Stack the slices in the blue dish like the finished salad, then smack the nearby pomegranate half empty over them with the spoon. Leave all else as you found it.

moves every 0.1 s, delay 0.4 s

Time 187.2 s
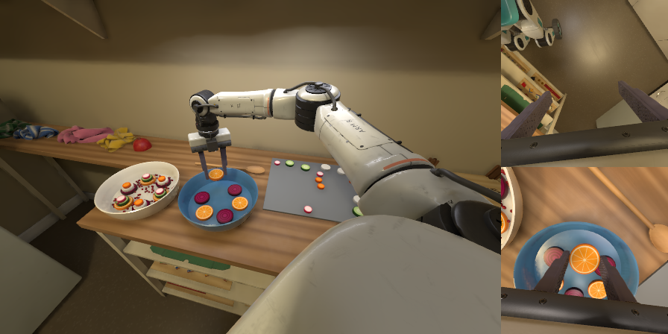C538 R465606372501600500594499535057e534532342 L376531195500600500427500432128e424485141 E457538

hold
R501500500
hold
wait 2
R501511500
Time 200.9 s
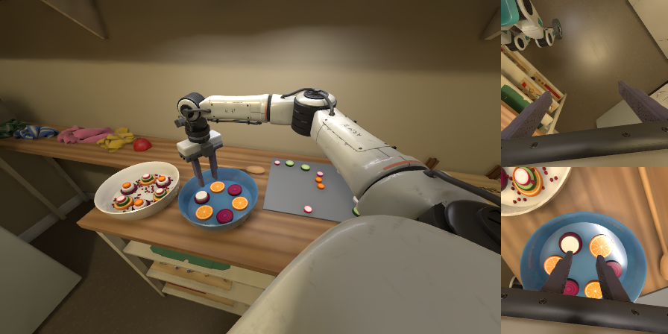C538 R462605364500600501570500571046e533535342 L376531195500600500427500432128e424485141 E457538

R544501526
R545501526 L500500501
R545500526500501499503
R545500526
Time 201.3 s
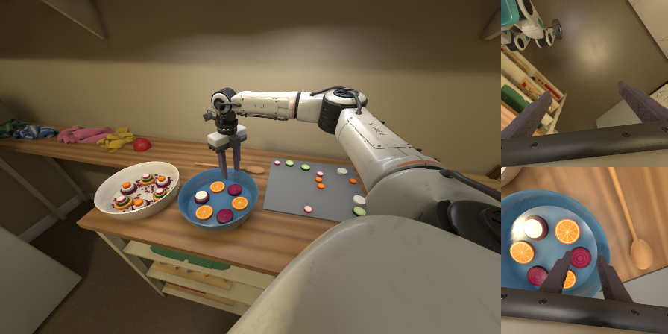C538 R482605375499600500570500572050e549534343 L376531195500600500427500432128e424485141 E457538

R544501526500500500504
R544501526
R545500526
R545500526501500499500
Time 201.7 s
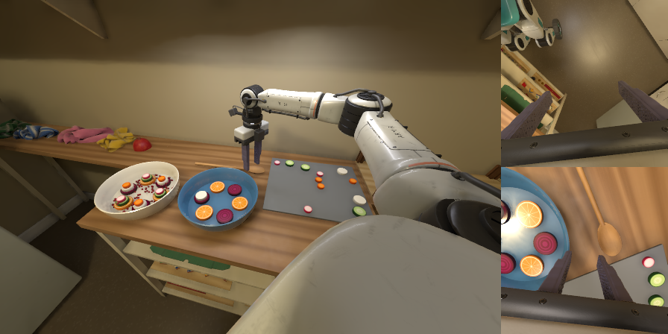C538 R502605386500600500570500571050e561536342 L376531195500600500427500432128e424485141 E457538

R544501526501500499503e506497498
R544501526
R542500525
R534501520
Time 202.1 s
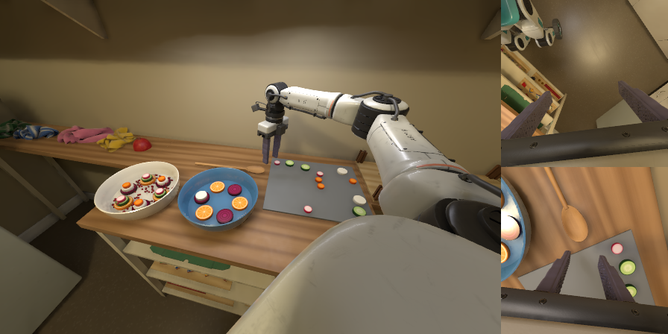C538 R522605398499600500570501571054e569537340 L376531195500600500427500432128e424485141 E457538

R523500514
R511499507
hold
R500500501
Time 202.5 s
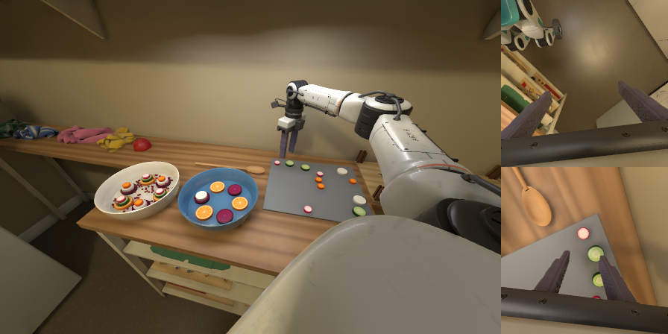C538 R541605409500600500570500571057e571537339 L376531195500600500427500432128e424485141 E457538

hold
hold
hold
hold
R500511500
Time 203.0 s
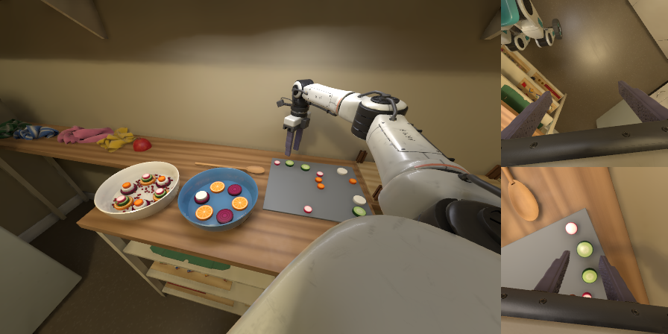C538 R546605412500600500570500571057e569537340 L376531195500600500427500432128e424485141 E457538

R501523500
R501531500
R500533501
R500526500
R499517500
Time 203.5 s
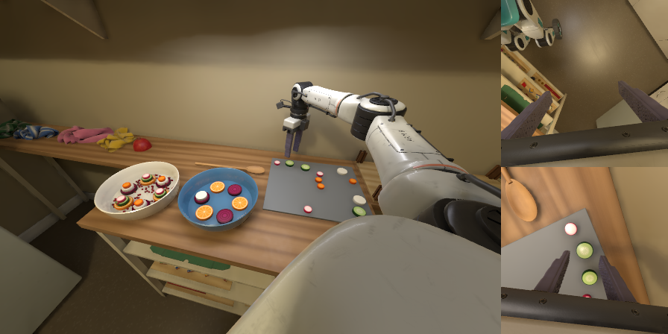C538 R546609412500600500570500571057e569538340 L376531195500600500427500432128e424485141 E457538

R500508500
hold
hold
R500500500500500500497
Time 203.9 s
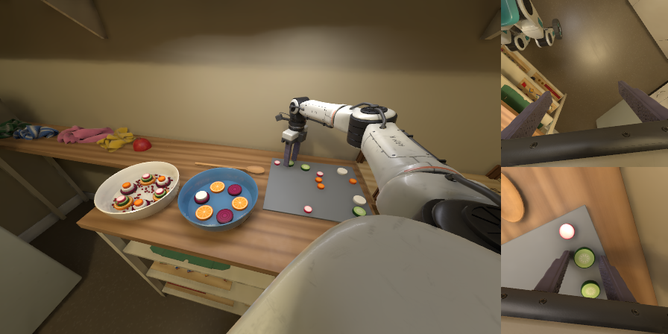C538 R546621412500600500570500571057e568543340 L376531195500600500427500432128e424485141 E457538

hold
hold
hold
R500500500500500500497
hold
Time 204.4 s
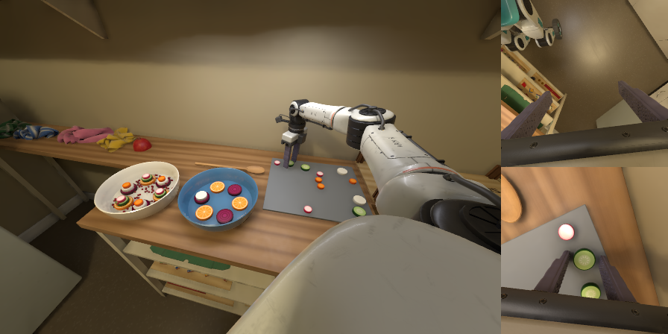C538 R546622412500600500570500571057e567544340 L376531195500600500427500432128e424485141 E457538

R500500500500500500497
hold
R500500500500500500497
hold
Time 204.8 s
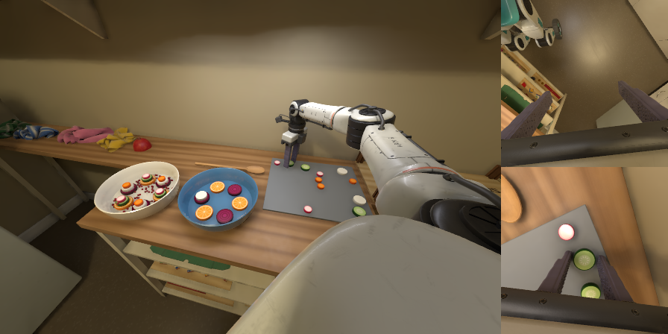C538 R546622412500600500570500571051e567544340 L376531195500600500427500432128e424485141 E457538

R500500500500500500497
hold
R500500500500500500497
hold
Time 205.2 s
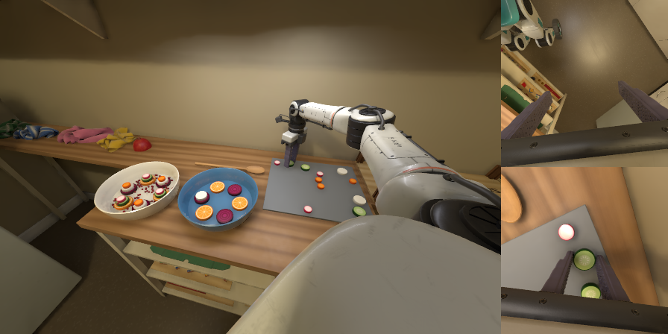C538 R546622412500600500570500571045e567544340 L376531195500600500427500432128e424485141 E457538

R500499500
R500493499
R498485498
R489477492
R480472484
R474471478
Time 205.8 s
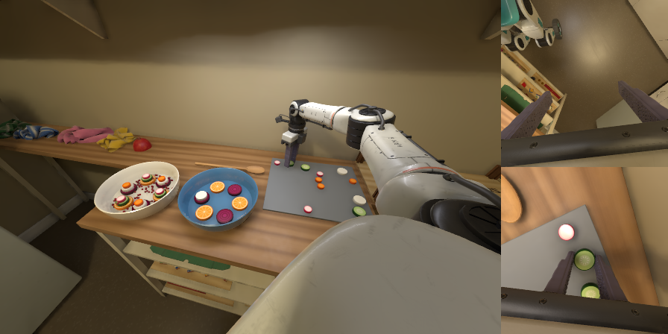C538 R546622412500600500570500571040e567544340 L376531195500600500427500432128e424485141 E457538

R469474474499499500500
R464482471
R462491469
R461497468e498494500
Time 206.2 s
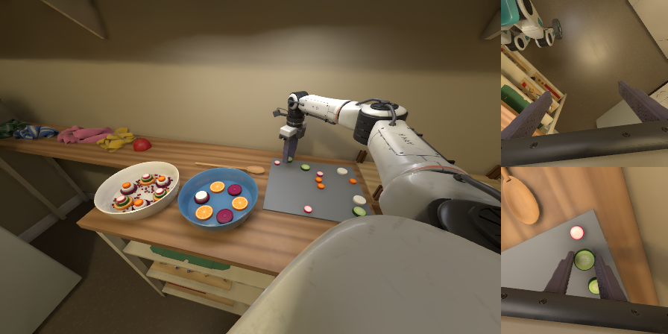C538 R541613408500600501570500571040e572540339 L376531195500600500427500432128e424485141 E457538

R461500467e493495503
R460501467
R460501467
R460501468
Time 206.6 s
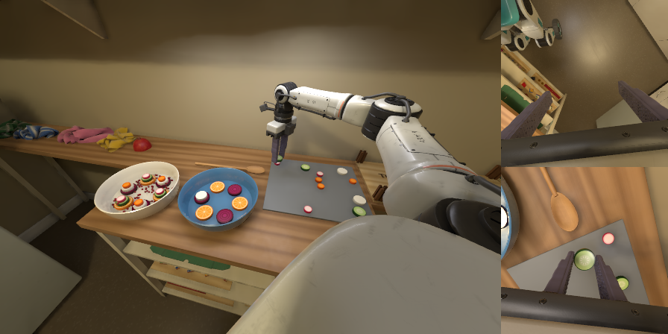C538 R526605396500600501569499572040e574537338 L376531195500600500427500432128e424485141 E457538

R460501468
R460500467
R460500467
R461501468e473495505
